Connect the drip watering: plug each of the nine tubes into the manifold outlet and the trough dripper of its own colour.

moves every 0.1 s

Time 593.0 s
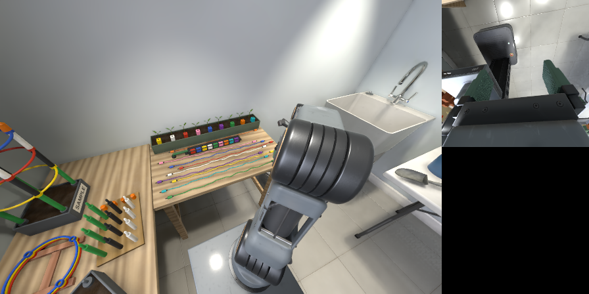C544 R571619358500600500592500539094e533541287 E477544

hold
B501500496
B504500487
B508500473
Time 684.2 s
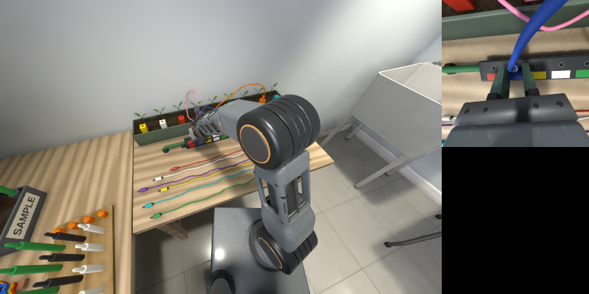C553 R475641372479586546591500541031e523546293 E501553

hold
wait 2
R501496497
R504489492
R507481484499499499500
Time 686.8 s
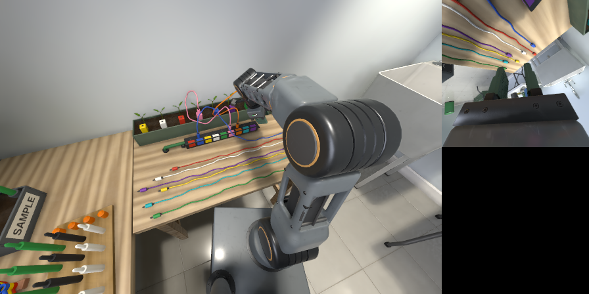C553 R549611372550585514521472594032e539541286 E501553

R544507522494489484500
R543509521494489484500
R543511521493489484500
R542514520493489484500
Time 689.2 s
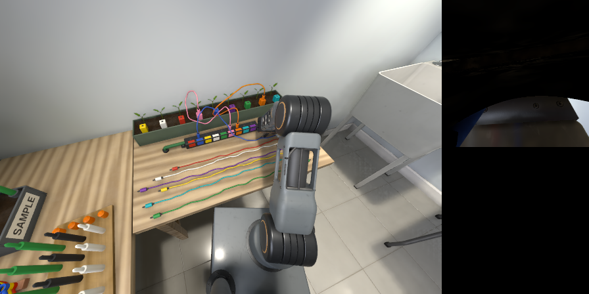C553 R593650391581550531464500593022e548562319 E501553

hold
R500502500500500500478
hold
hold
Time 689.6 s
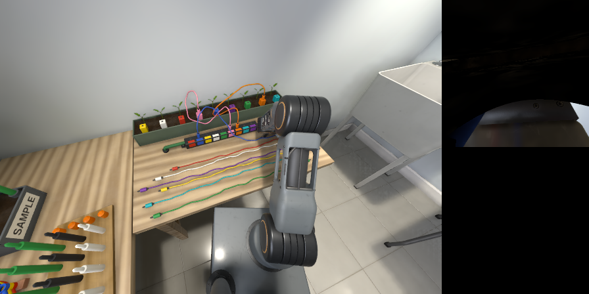C553 R593650391581549531464500593021e548562319 E501553

hold
hold
hold
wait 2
R497492501
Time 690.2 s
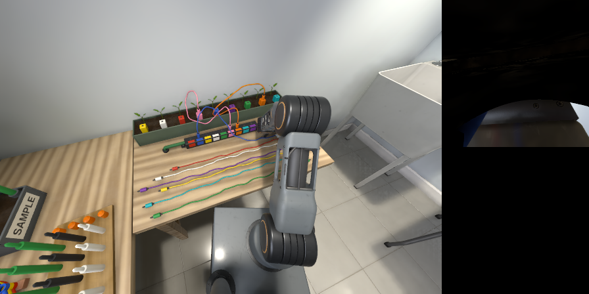C553 R593650391581550531464500593013e548562319 E501553

R494481501500500501500
R490468500501503504500
R488461499503506507500
R486454500505508510500
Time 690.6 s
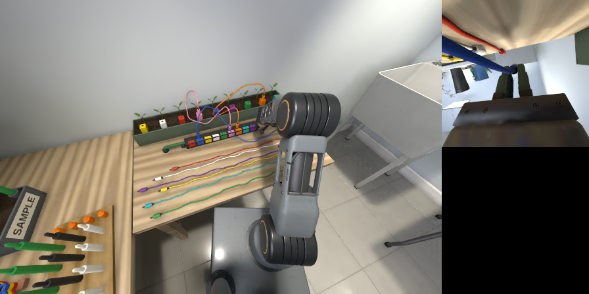C553 R590639391580553529468497595013e546556313 E501553

R484451500506510513500
R482452500506511514500
R480452501506511514500
R479453501506511514500
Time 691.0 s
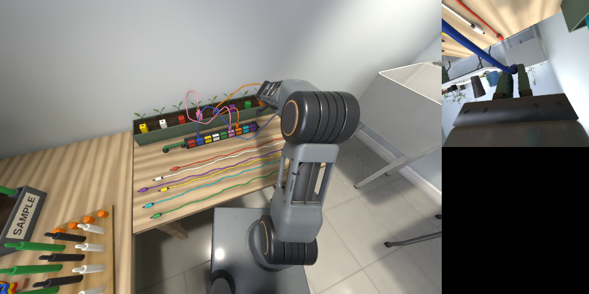C553 R581616391571567523486482597013e544549303 E501553

R477454502507512515500
R475456503507512515500
R473458503507512514500
R470460504506511514500
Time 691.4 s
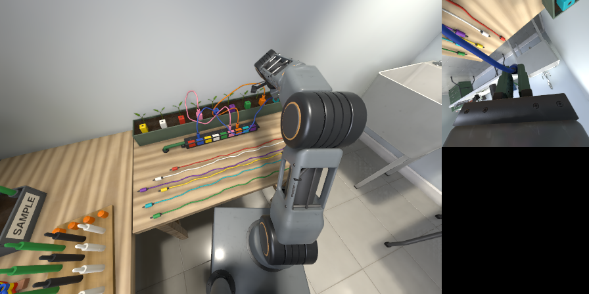C553 R570598393560578519508471595012e543547299 E501553

R467462504506511514500
R465466505506511515500
R463470506507511514500
R460475507507511514500
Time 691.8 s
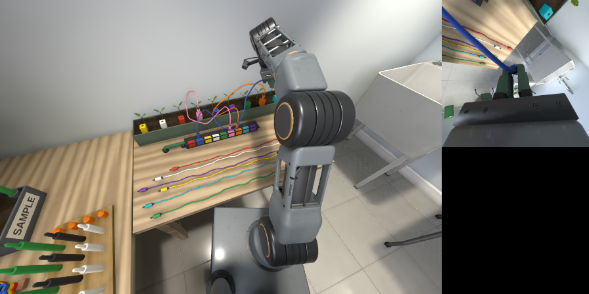C553 R557585395547586518527467590012e540548301 E501553

R457480508507511514500
R456485509506512515500
R454490510506512515500
R455496510507511514500
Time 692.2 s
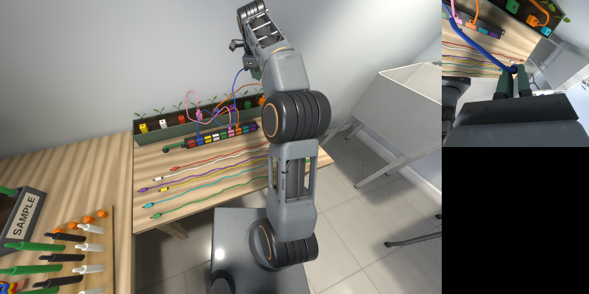C553 R537578399530593520551466579012e536552307 E501553

R454499510507511514500
R454500509507511515500
R453503510507511515500
R454504509507511515500
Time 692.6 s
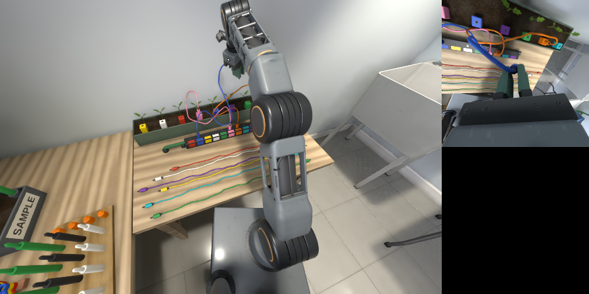C553 R520578402516595525567470568012e531555311 E501553

R454507509507511514500
R456512507506511514500
R459517505507511514500
R469528501507511515500
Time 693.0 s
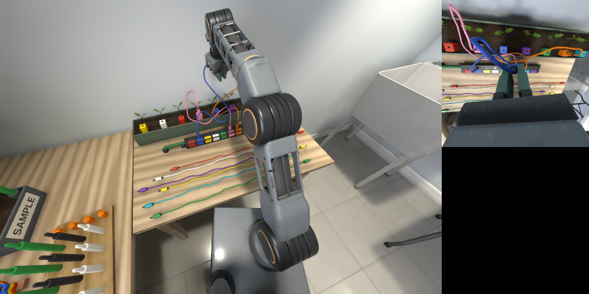C553 R499584405500594534584481551012e527557311 E501553

R481538497507511515500
R494546494507511515500
R502549493506511514500
R505545493505509512500
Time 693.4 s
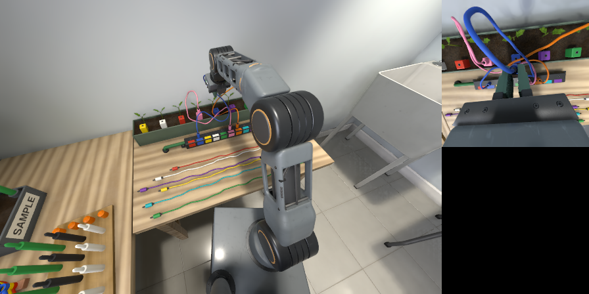C553 R497603403488589544593495536013e529550302 E501553

R504540495504507509500
R502532497
R501525499501501501500
R500513500
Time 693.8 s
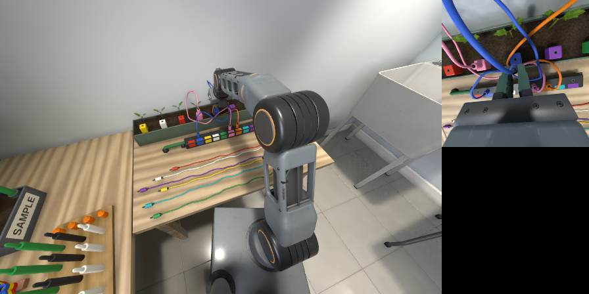C553 R497616402484587547595500532013e531549301 E501553

R500505500500500500500
hold
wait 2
R498507505500500501500
R497515509500500502500
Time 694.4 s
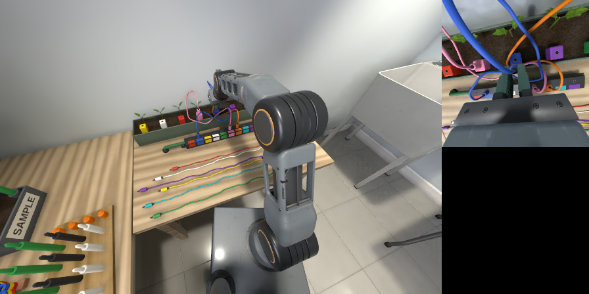C553 R497617403484587547595500532012e530549302 E501553

R497516509500500502500
R498511505
R499506502
R499506502
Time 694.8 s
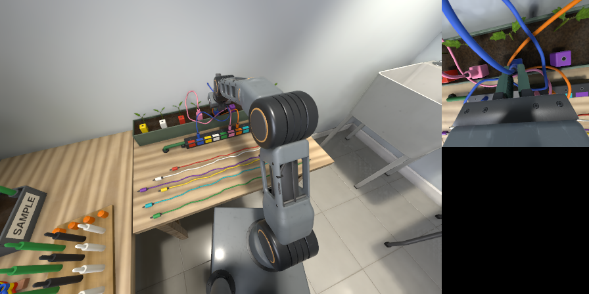C553 R496622405482586547595502532012e529552305 E501553

R500506501
R500507500
hold
hold
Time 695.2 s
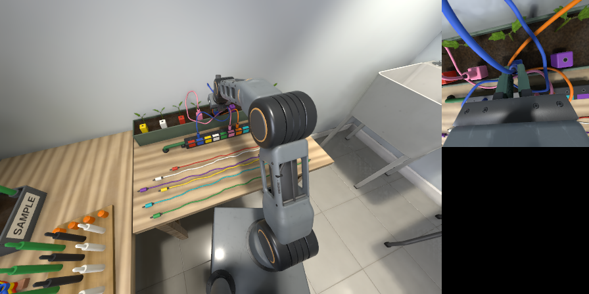C553 R496623406482586549595502532012e529552306 E501553

hold
R501510499497500499500
R501514499496500499500
R500517499496500499500
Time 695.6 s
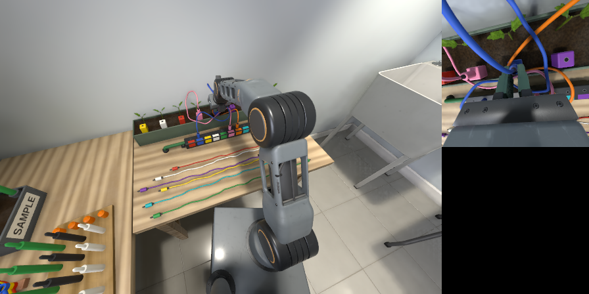C553 R496624406482586548595502532012e529552306 E501553

R500521499496500498500
R500525499495500498500
R501528499494500498500
R501525498494500498500
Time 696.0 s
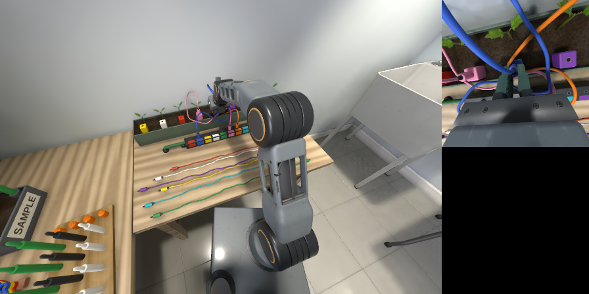C552 R496626407483586548595501532013e529553308 E501553

R501526498493500498500
hold
hold
R500516499495500499500
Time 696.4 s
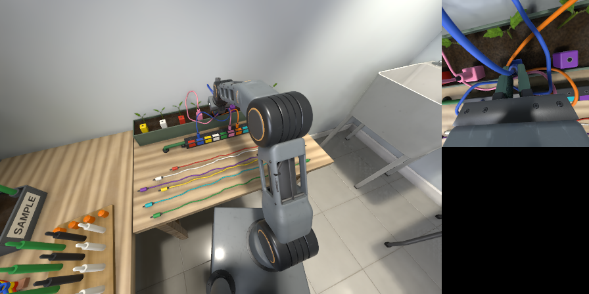C552 R496626406483586547595501532013e529553308 E501553

R500509499497500500500
R500502499499500501500
R500497500500500501500
R501496500
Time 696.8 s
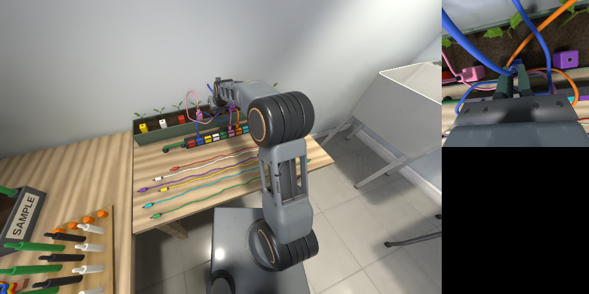C553 R496626405483587547595501532012e529553306 E501553

hold
hold
R500496500501500501520
hold
hold
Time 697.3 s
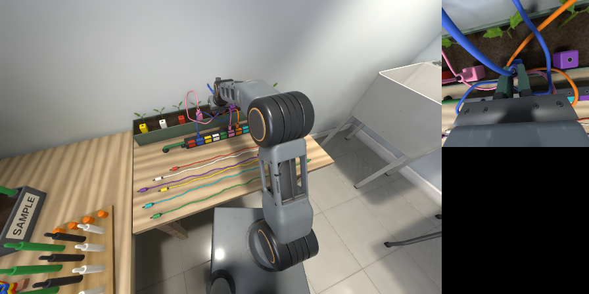C553 R496626405483587547595502532012e529553306 E501553

hold
hold
hold
hold
hold
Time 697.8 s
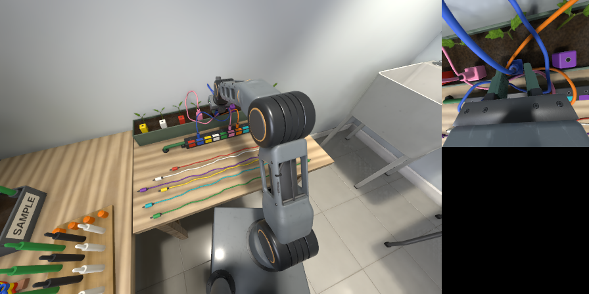C553 R496625406482586547595502532032e529552306 E501553

R501497497
R503492492
R505485487499501500500
R507480482497502501500
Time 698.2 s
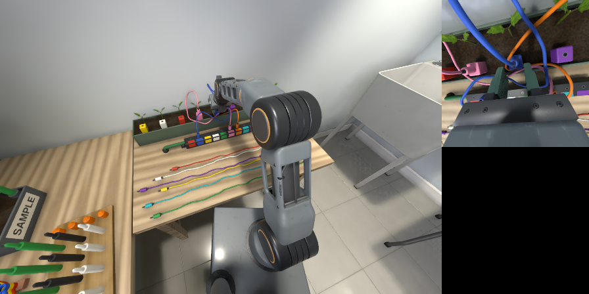C553 R497622403482586547595502531032e530550303 E501553

R507476478494504503500
R508474474490508505500
R508473473486510506500
R508474472485511507500
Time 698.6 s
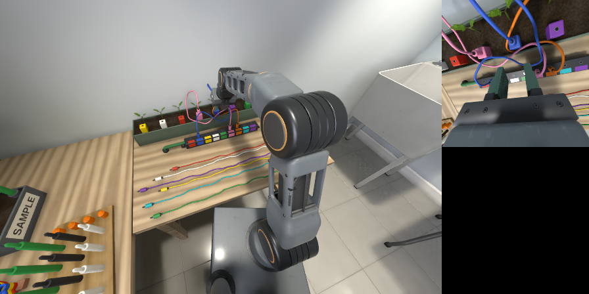C553 R500611393481591538597512521032e533545295 E501553

R506476471485511507500
R502478468485511507500
R496483466485511507500
R489489465485511507500
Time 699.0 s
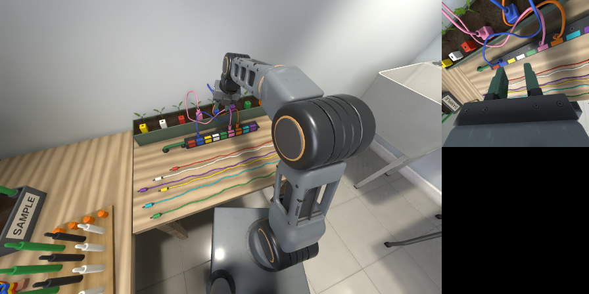C553 R501602380476595522597524502032e536542288 E501553

R483494466485511507500
R479498467485510507500
R477501468485510507500
R476503471485511506500
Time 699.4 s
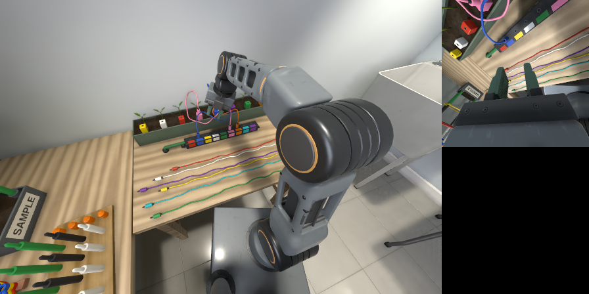C553 R493601366469595506593532481032e536541283 E501553

R474504472485511506500
R474505473486510507500
R474506473486510507500
R474508475485511507500
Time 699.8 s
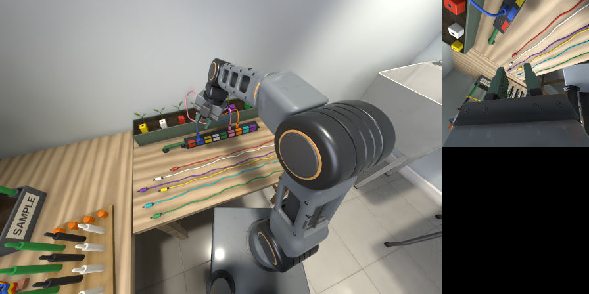C553 R482603354460591493585534460032e535540282 E501553

R474510476486511507500
R475512477486511507500
R476514478486511507500
R477517480485511507500
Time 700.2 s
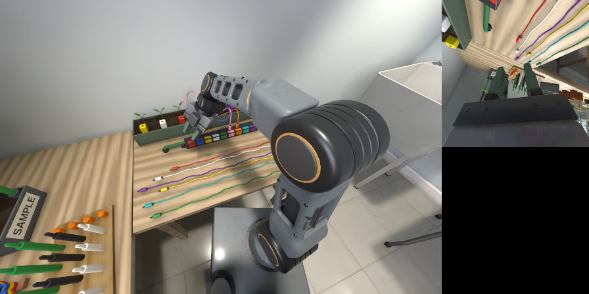C553 R472608345449584482574531440032e533541282 E501553

R478520482486510507500
R479523484486510508500
R481526486486511508500
R483528488486511507500
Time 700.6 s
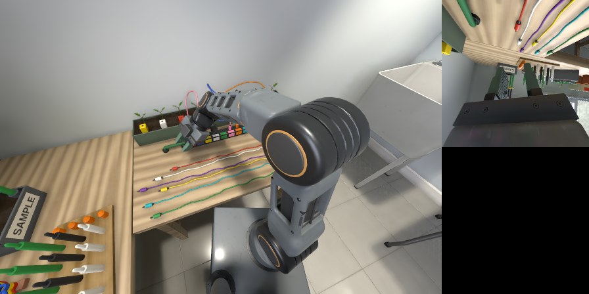C553 R463618338437574474560525424032e531542285 E501553

R485530490486511507500
R487532493486511507500
R490532495486511507500
R492528497486510507500
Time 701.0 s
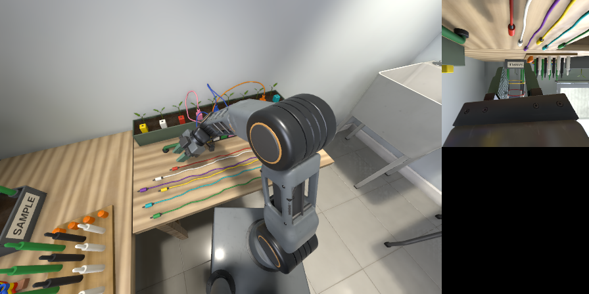C553 R457631334426561471545513412032e526545292 E501553

R494524499487510506500
R496520500488509505500
R497513501492506504500
R499506501496503502500
